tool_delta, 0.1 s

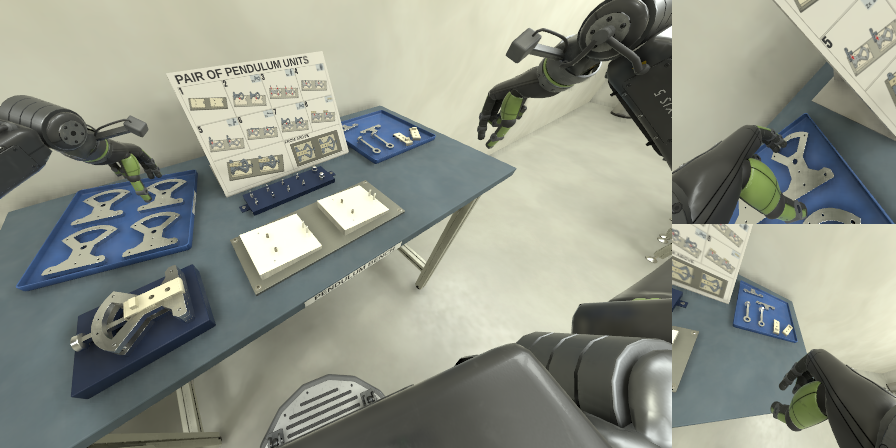R 321 226 458, 0 100 0, -7 0 100, 9, tips 15 30 125, 15 63 125, 6 43 74, -10 40 66, -22 39 59. L -461 343 448, 0 100 1, 34 1 -94, 81, tips 15 1 125, 23 -95 125, 6 -95 125, -10 -40 66, -21 -39 59. Base. Camera 408, 0 74 68, 100 0 0

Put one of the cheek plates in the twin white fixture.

R500500500500500500499t501501499i500500500m500500500r500500501l500500500 L500498505500500500499t500499500i501500500m500500500r500500500l500500500 B500500500
